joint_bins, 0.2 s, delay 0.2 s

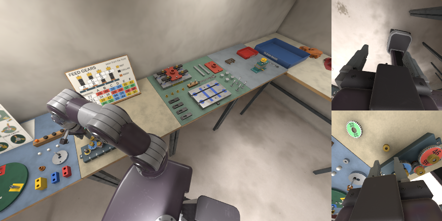R joints 6 46 33 62 0 39 64, 534 -241 81, 0 0 -100, -94 -34 0, 38. L joints 18 21 -4 131 0 32 -18, 357 284 237, 0 0 -100, 0 -100 0, 94. Torso joints 821. Base. Head -72 54. Camera -35 -69 827, 17 -55 -81, -95 -30 0

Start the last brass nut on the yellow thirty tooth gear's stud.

130 134 128 125 127 125 54 103 128 128 128 128 128 128 128 255 128 128 128 128 128 128
